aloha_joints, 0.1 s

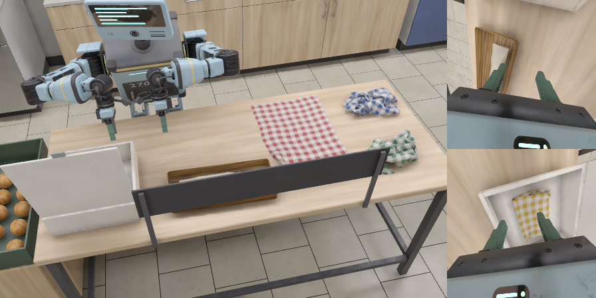R joints 136 41 -84 112 89 -94 -19, 515 -167 223, 34 1 -94, 94 0 34, 60. L joints 141 20 -90 102 91 -91 -8, 515 41 222, 34 1 -94, -94 0 -34, 60. Torso joints 363. Base. Camera 1824 77 1386, -69 11 -71, 19 98 -3
[2.464, 0.352, -1.567, 1.773, 1.588, -1.583, -0.146, 0.54, 2.382, 0.720, -1.465, 1.957, 1.555, -1.638, -0.339, 0.54, 0.363, 0.000, 0.000, 0.000]

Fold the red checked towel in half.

[2.463, 0.354, -1.568, 1.773, 1.588, -1.582, -0.147, 0.54, 2.381, 0.718, -1.466, 1.955, 1.554, -1.639, -0.339, 0.54, 0.363, -0.007, 0.032, 0.000]
